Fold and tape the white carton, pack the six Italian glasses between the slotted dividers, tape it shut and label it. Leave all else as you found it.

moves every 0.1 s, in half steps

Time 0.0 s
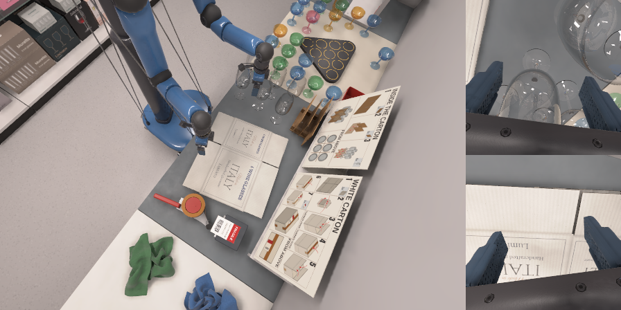C571 R486743345500600500516500599094e439703406 L549736423500600500515500599094e492685478

hold
R512502514499490498500 L500486500
R530508534496476497500 L498466501
R539512547494466497500 L498454501
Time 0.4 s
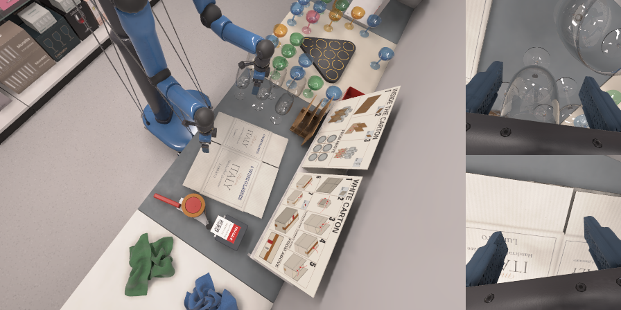C571 R491744350501600498503502600094e438703408 L549731423500600500515500599094e492685478

R541512550495464496500 L498452501499500498500
R541512553495464496500 L498452501496500497500
R541510553495464496500 L500454500495500496500
R540510556495464496500 L503458501492500490500
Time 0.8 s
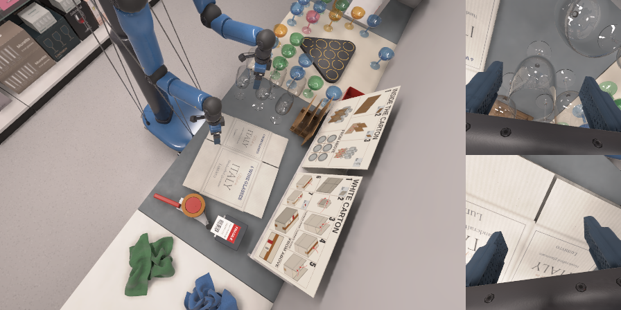C571 R500747362505600495476506597094e434703411 L549720423504600497515503599094e492685478

R539510558495464496500 L506462506489498488500
R538510561495464496500 L508466514486496487500
R538508561497464495500 L509468520486494487500
R540508560497464495500 L510474531488490486500
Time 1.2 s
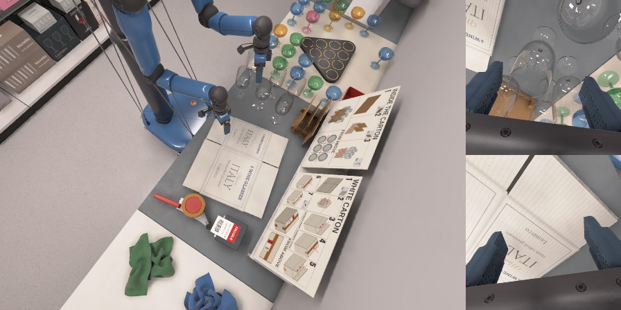C571 R509749375510599493450511586094e431703411 L551713426514598487512511599094e489688482

R540508560495464496500 L512480542488488486500
R539510558496464497500 L507484551490486490500
R540508556496466497500 L501486556491482491500
R539508554495464496500 L499488560493480492500
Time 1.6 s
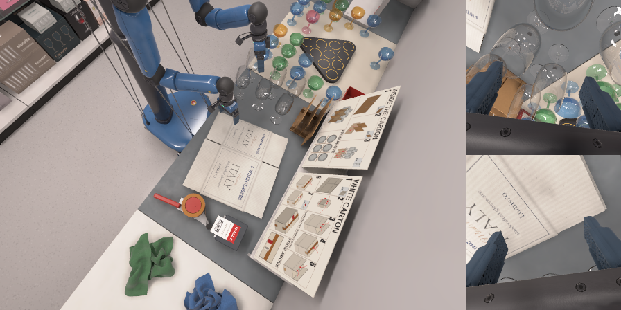C571 R518751388513599492429515569094e432703410 L552709438524595482501519598094e484694490

R535508551495464496500 L495490562494480494500
R532506546497464495500 L492496564495480496500
R531504544497464495500 L490502565496480497500
R530506545495464496500 L491508562497478499500
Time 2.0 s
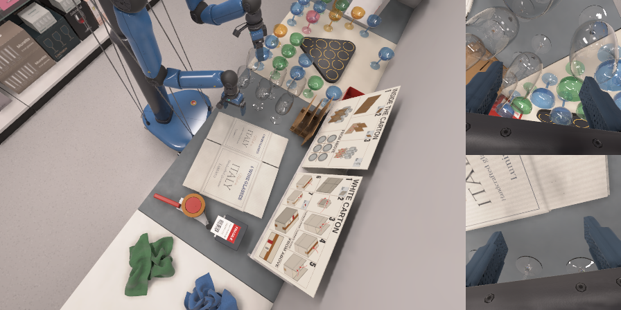C571 R525753398519598494413520546094e434703409 L550709452530594482486523596094e478698498

R529506544495464496500 L493514561500478500500
R525506541495466496500 L493520561500478500500
R524504539495466496500 L493524558498478501500
R516502530496474497500 L495520544499484503500
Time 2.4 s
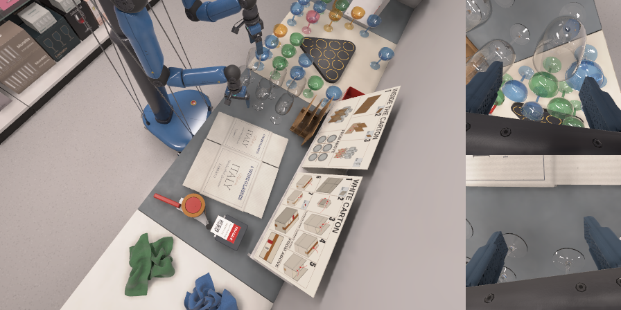C571 R530754407523597495405523521094e437703409 L548713465532594486471524593094e471700505

R506500515499488498500
hold
R499500498
hold
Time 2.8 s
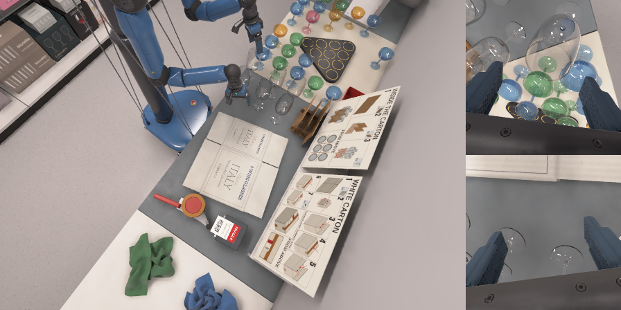C571 R531754408523597496405524518094e437703409 L548714466531594487469523592094e470701506

hold
R500498500 L501498502
R500488500e498488501 L501488502e500488500
R500472500e498472501 L498472501e498472501
R500458500e500460500 L497458499e500460500
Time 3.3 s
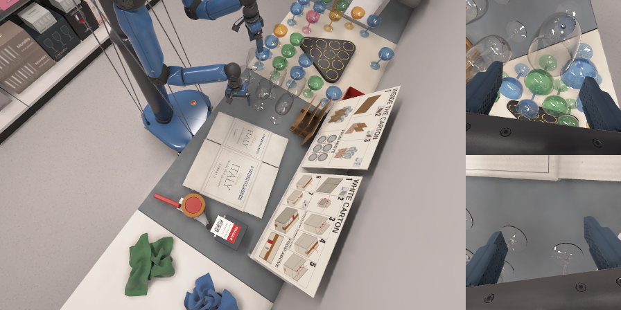C571 R531751408524597496405524518094e437700409 L548711466531594487469523592094e470698506

R498452501e500458500 L497452499e502458499
R498452501e500458500 L500452500e504458498
R500462500e498460501 L501460502e500460500
R500476500e498466501 L501476502e495468503
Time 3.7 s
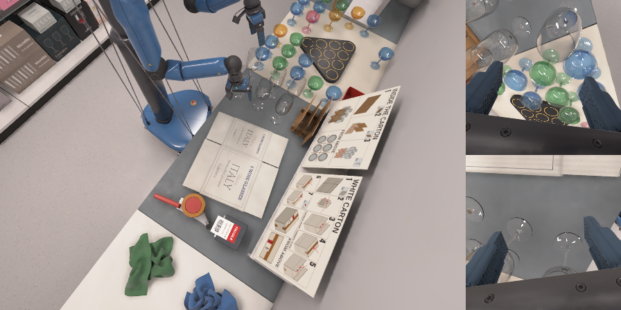C571 R530741408524597496405524518094e437691409 L548701466531594487469523592094e471689506

R500492500
hold
hold
hold
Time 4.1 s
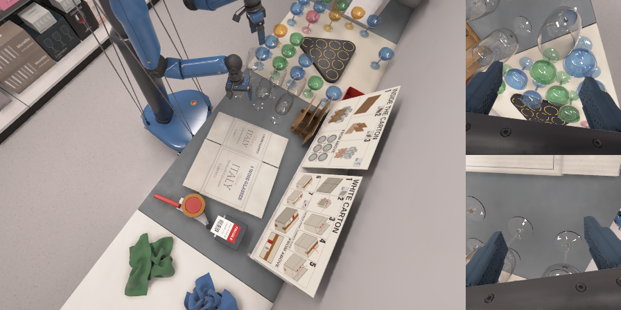C571 R531740408523597496405524518094e437689409 L548700466531594487469523592094e470687506

hold
B500499498
B499495490
B498490479
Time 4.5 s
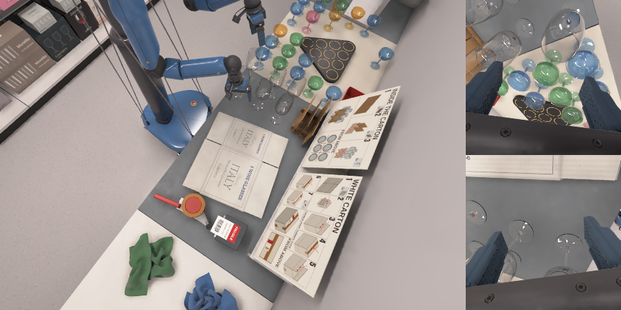C571 R529740405523597495405524520094e436689408 L548700463531594486471523593094e470687505

L499498494 B496484467
B495479456
B494474447
B492470439
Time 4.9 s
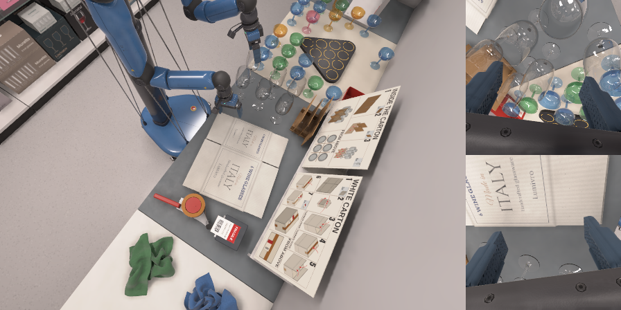C571 R515740381522597492409524534094e425689398 L542700435529594482485523596094e472687490

B491467432
B491466428
B490465426
B490464425
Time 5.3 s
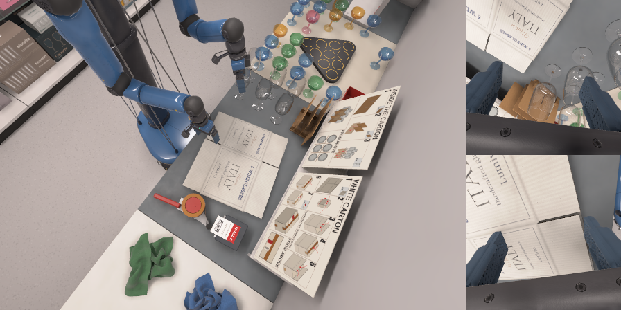C571 R487740349520597487419524553094e404689386 L525700395524594476507523597094e469687465

B490465425
B491466428
B492468434
B493472442
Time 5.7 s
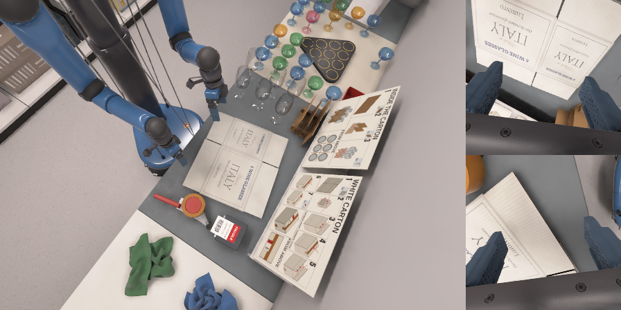C571 R454740324517597483432524569094e380689379 L501700361518594472527523593094e461687441

B494476449
B495481459
B497486470
B498491482
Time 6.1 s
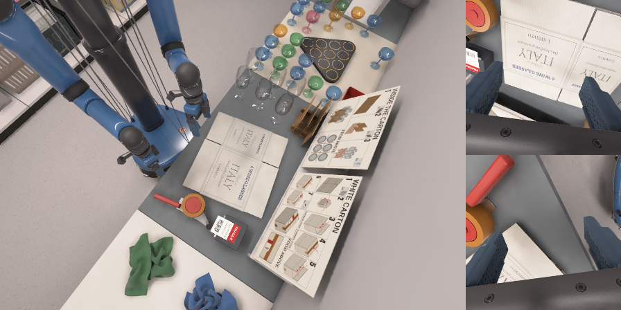C571 R434740315515597481440524577094e365689377 L485700346515594470538523590094e454687429

hold
hold
R506500503 L505504502498498501486 B500500500
R517504506500494500500 L515520494497486506500
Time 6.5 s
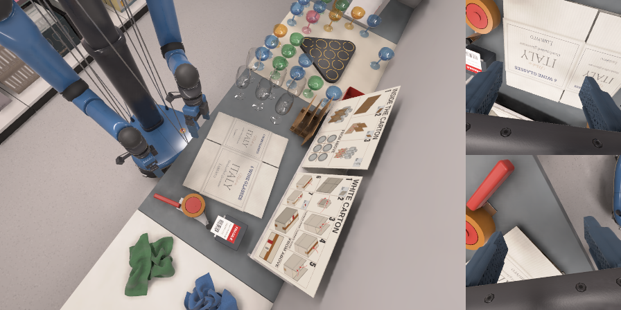C571 R434740315515597481440524577094e364689377 L486701346515594469536524590094e453687428

R529506507500490500500 L524536485492474511460
R534508508502490499500 L527544478490468515460
R537508509502488499500 L530548479490468515460
R538508511500488500500 L532548480490468515500
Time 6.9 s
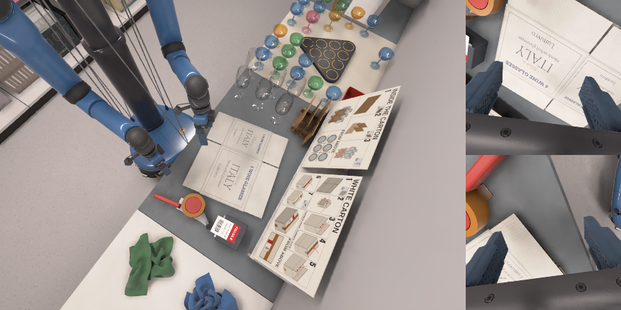C571 R442742317516597483434523571094e367689374 L492711341512593466511533594094e454687428

R538508511500488500500 L532548483490468515500
R536508512501488502500 L532546483489468513460
R536508512500488500500 L531548481489468513460
R535508510500488500500 L531548481490468515460
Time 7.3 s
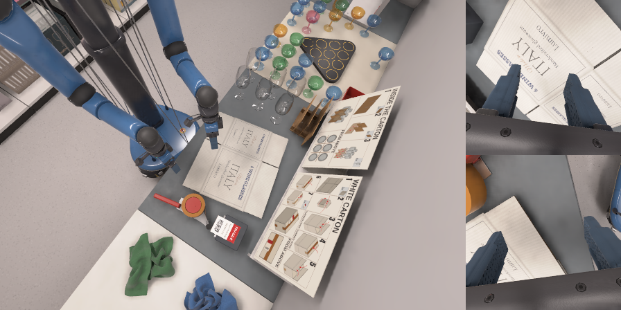C571 R450744319517597485427523565094e372688372 L499722337511592462484540590054e456687428

R535508510500488500500 L529546482490468515460
R536508512500488500500 L531546481490468515460
R536510512501490502500 L531546481490468515466
R535508510499490503500 L529544482490468515500
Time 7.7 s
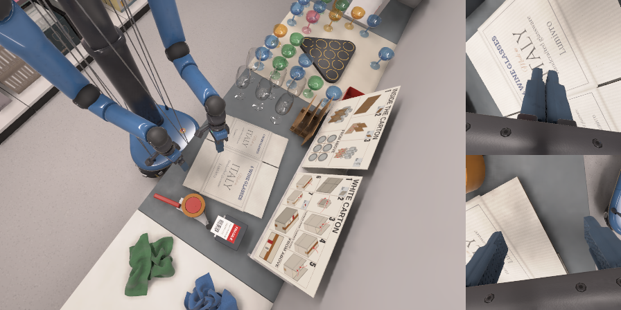C571 R458746322517598486422522558094e377687369 L506732333510590458457542580000e458686426

R535508510498488501500 L527542483490468515500
R536508512500488500500 L526540486489468513500
R535508510500490500500 L526536486491468512500
R535508510500488500500 L524536485492468514500
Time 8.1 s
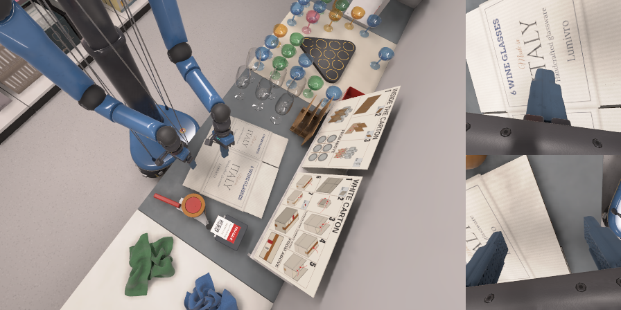C571 R466748324518598487417522551094e383686367 L512741329511588454435542563000e461685424

R535508510499488498500 L524534485490468515500
R535510510499490498500 L523532487489468513500
R538508511499490498500 L521530488489470513500
R536508512502490499500 L519526489490470515500
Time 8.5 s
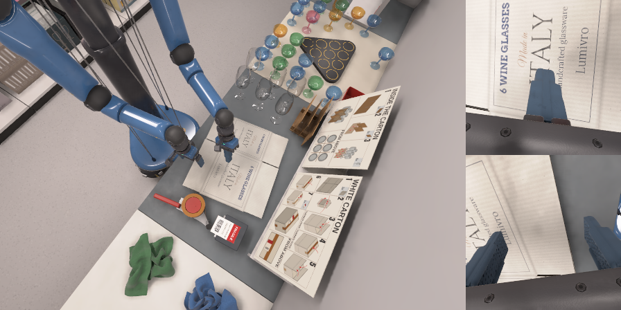C571 R474750326520597488413523544094e389684366 L517749326513585450418538542000e464683421

R535508510501490497500 L519524489490468515500
R535508510501490497500 L517524489490468515500
R534508511501490497500 L515522490491470512500
R522504506 L509512495495482507500
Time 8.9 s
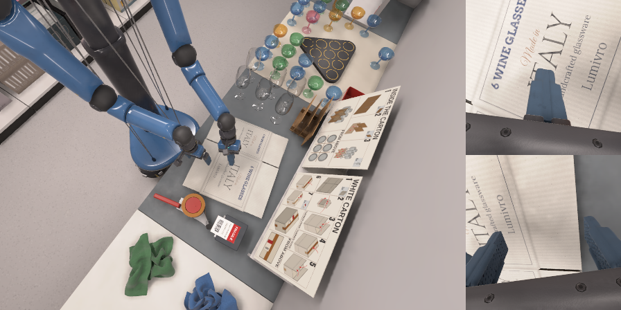C571 R482752329522597490410524538094e396682364 L520754324516583447407531520000e466682418

hold
hold
hold
hold
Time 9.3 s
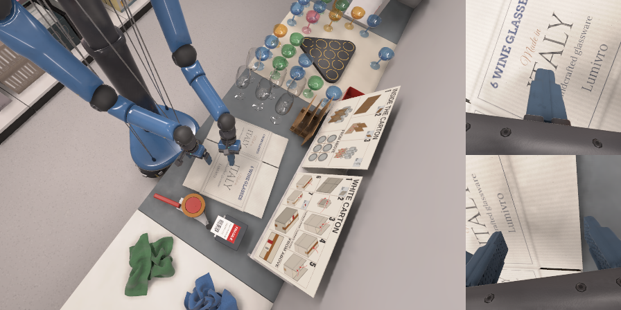C571 R482752329522597490411524538094e396682364 L520754324516583447407530519000e467682417

hold
R500530496500498500500 L497534499
R499558494 L495566498500498500500
R499562494 L495564496
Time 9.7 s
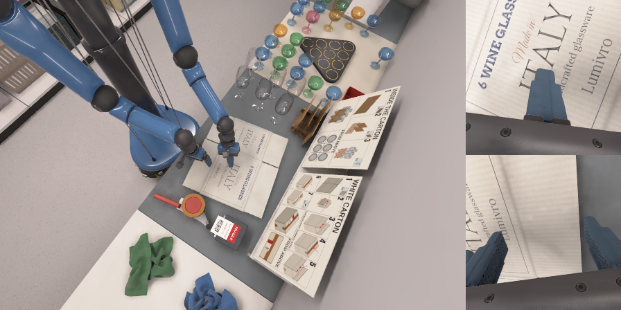C571 R482761328522597491410524537094e398681363 L520763324517583447406530518000e468680415

R498552496 L498546496
R499542498 L497534499
R500532500 L498524501
R505516497 L499514503
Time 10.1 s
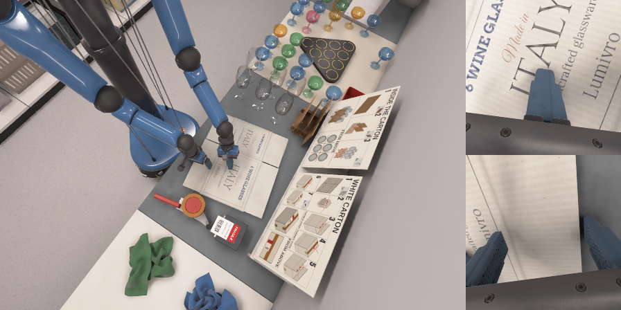C571 R482769328522597491410524537094e402678361 L520769323517583447407531518000e471677410

R509506495
R512502493
R512500493
R510496497
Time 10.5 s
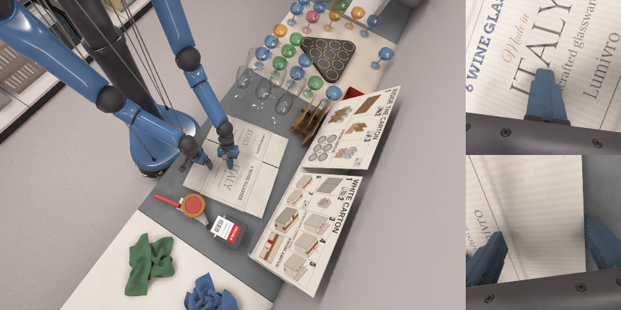C571 R483770327522597491410524537094e405677360 L520769323517583447407531518000e471677410

R508490498499500498500
R510482497498500496500
R510476497499500494500
R511470496497500490500
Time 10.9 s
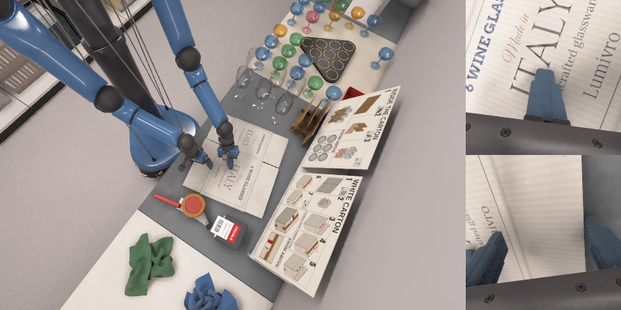C571 R484766327524597490411526536094e403678361 L520769323518583446407531518000e472677409

R513462495494500485500
R517454493492500477500
R521448493488500470500
R525448491487500468500
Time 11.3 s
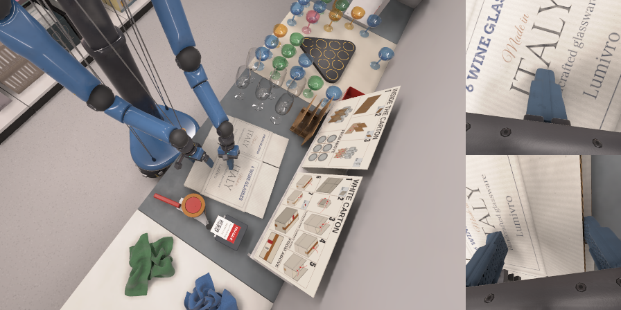C571 R486757326539590484416543534094e393683365 L521769323518582446407532517000e472677409

R531454490488500470480
R538466486493498472500
R541478484500494475463
R532488487510490481500
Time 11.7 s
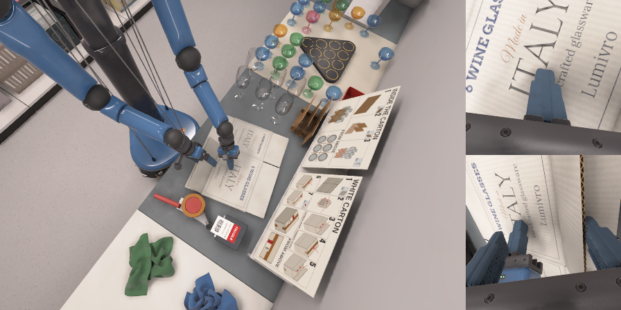C571 R491751324555582484424557531084e388685366 L521769323518582446407532517000e472677409

R520494491519484485460
R511502494522482486470
R507508496522482486475
R504512498523482487500
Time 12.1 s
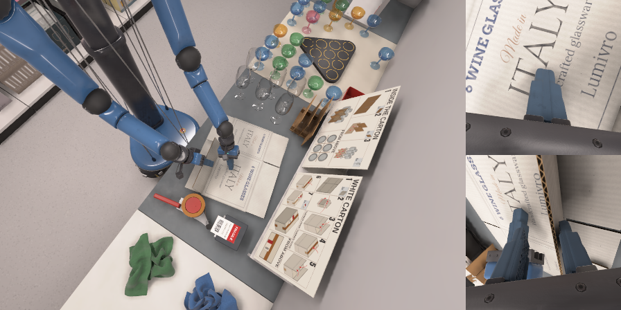C571 R492753324562578505425558531039e390683361 L521769322518582446407532517000e472677409

R501512497523482487490
R497514499519484489500
R490516503516486491490
R478518510
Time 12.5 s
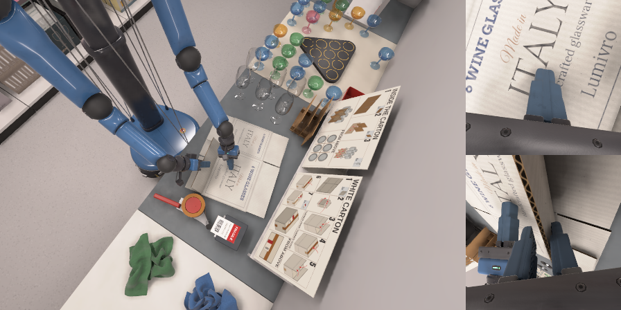C571 R489756324565572523425558531021e393681355 L521769322518582446407532517000e472677409

R472518511
R480512509
hold
R500500500502498499500
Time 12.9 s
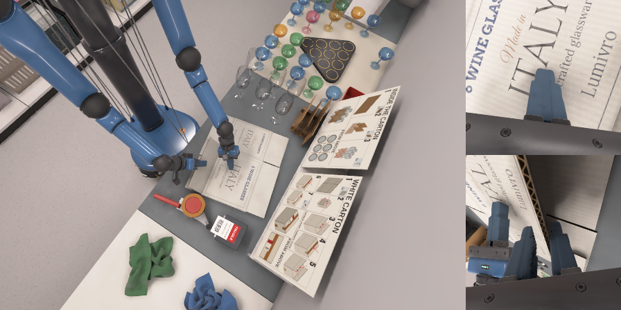C571 R486758326566571523425559530020e390682357 L521769322518582446407532517000e472677409

R502500499502498499480
R502500499500500500500
hold
hold
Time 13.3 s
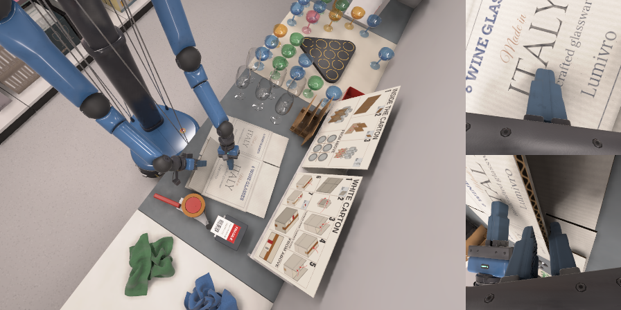C571 R486758326566571524425559530011e390682356 L521769322518582446407532517000e472677409

hold
hold
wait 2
L501488527504500503500
L512464546505500502500
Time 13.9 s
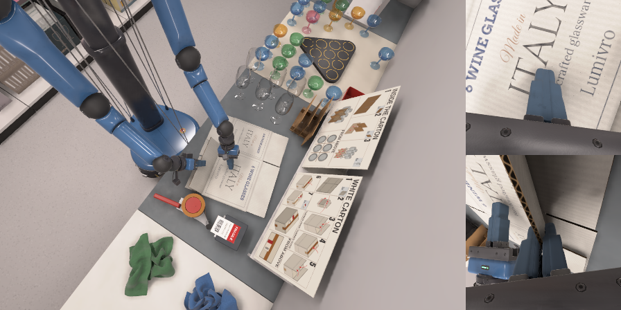C571 R486758326566571524426559530007e390682356 L520768325517583447407531518000e470679412

R500492500499500503500 L518440549505498497510
R503470501502500508500 L509424550507494492509
R508450498504500511500 L498414554510492485513
R511438496504500511500 L493406554513490482500
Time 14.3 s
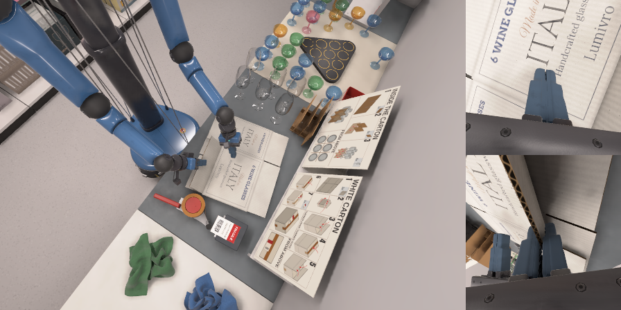C571 R487752325563574525423555531007e390682357 L522752336524584452408536517007e461685426

R513436495505500513500 L491404555513490482512
R514438492507500512500 L492402557513490482500
R518438492507500512500 L492402557513490482507
R521438493505500513500 L492402557514490481500
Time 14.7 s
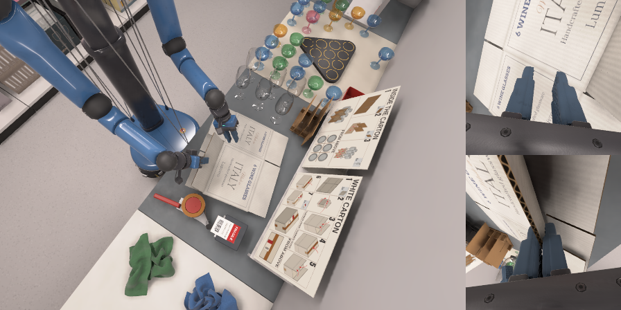C571 R490738324556578528418547534007e394681355 L520731348539584462413547514026e453688436

R523438492505498513500 L493400558514488481506
R525440491505498513500 L491398558514488481500
R528440489505500513500 L489402559514488481505
R529442486505500513500 L482412554517488477500
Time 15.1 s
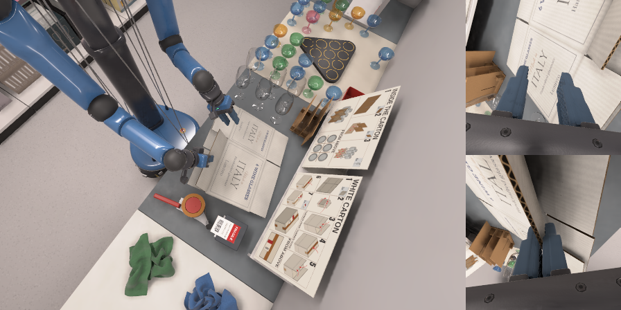C571 R496725322548582531414537535007e402675350 L518709360554580474419558513037e449689440

R529444486507500512500 L474428548520486473503
R532446487505500513500 L465458535521484472500
R530448488504498511500 L457486521521482472500
R518468492 L450512509520482471500
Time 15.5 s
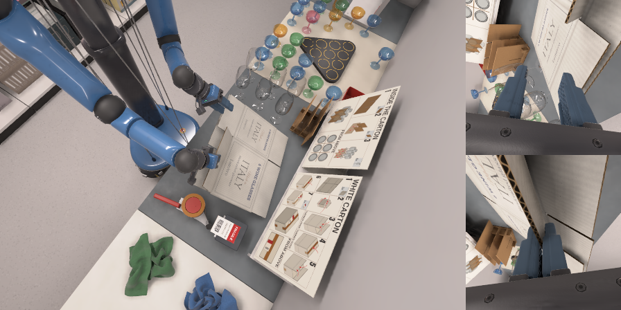C571 R503713319540585534411527536007e413666343 L511700367571570493431571515040e447689442

R506490499501500502500 L447530499520484471500
L444538494521484472500
L446540484520486473500
L453540453513490482500
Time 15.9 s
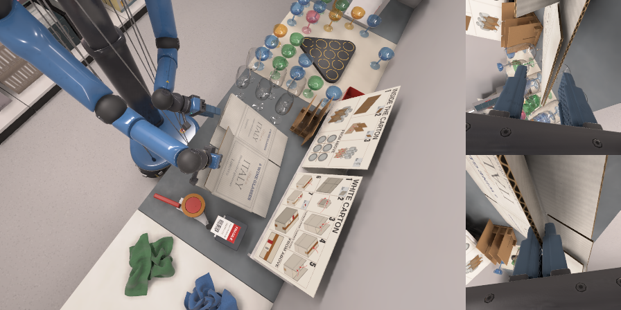C571 R504712319539585534411526536007e414665343 L499708365584552512446582519040e446688438

L466538430506494490500
L483522448503498496500
L495508482
hold
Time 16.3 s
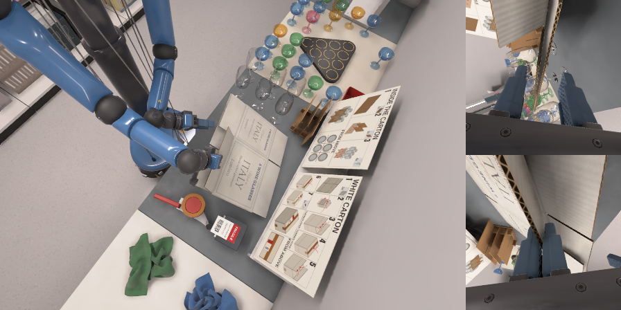C571 R504712318539585535411527536007e414665343 L494713355587547516450584521040e446687426

hold
hold
hold
L515512482500494500500
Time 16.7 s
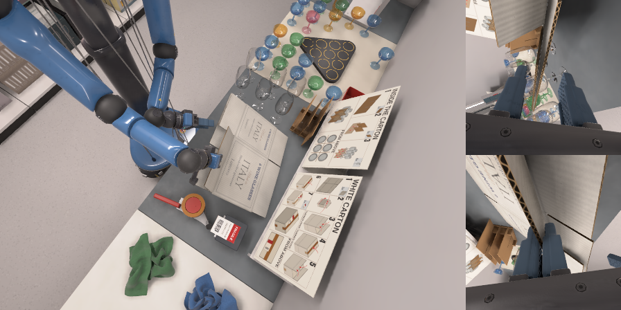C571 R504712319539585534411526536007e414665343 L494713356586548515450584520040e446687426

L532524466500490500496
L535526469
L533524477500498500494
L531522481
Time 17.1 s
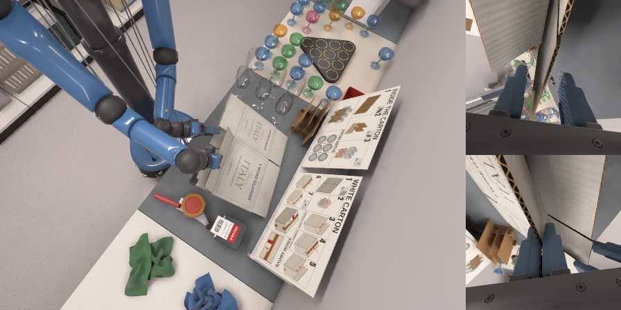C571 R504712318539585535411527536007e414665343 L502719349586548520449584518040e447684417

L527520483
R498498501 L516512491
hold
hold
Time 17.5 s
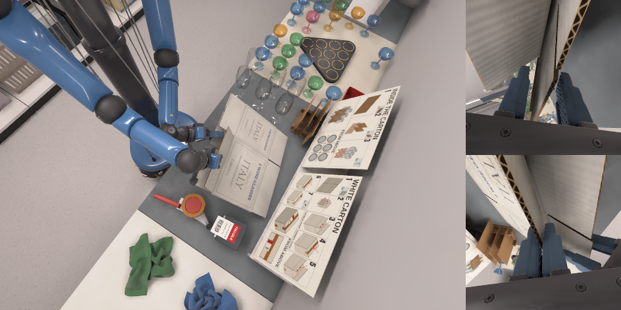C571 R504712319539585535411526536007e414665343 L506721347586548520449584518034e449683414

L498500501500502500466
hold
L500500500500500500500
hold
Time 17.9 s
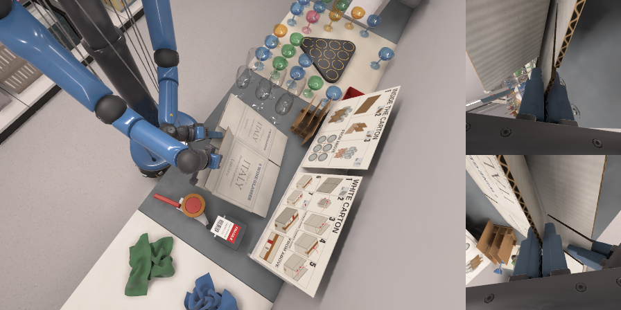C571 R504712319539585535411527536007e414665343 L505722347586548519449584518008e449683415

hold
hold
R508464523503506505500 L507472526503510505500
R518428545505514509500 L515446551504522511500
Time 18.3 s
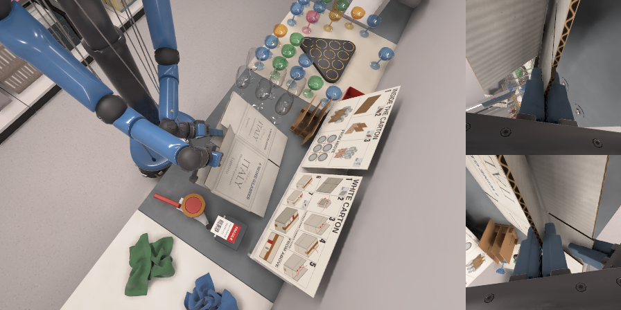C571 R505707321539586534412524540007e415665344 L507718350585551515447582522008e449684418

R521416555503520510500 L520436562505528513500
R522418552502526508500 L524434560507530512500
R526420543504530507500 L527436554509530511500
R528424530506532506500 L530440543512530509500
